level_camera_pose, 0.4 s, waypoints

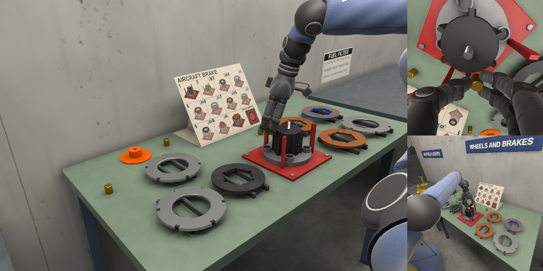R 195 397 952, -24 97 8, -32 0 -95, 10, tips 0 -16 176, 15 16 178, -15 16 178. Base. Camera 513, -2 41 91, 100 4 0
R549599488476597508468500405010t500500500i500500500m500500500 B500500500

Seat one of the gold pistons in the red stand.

R549609488476597508468500405000t500511496i500491497m500492497
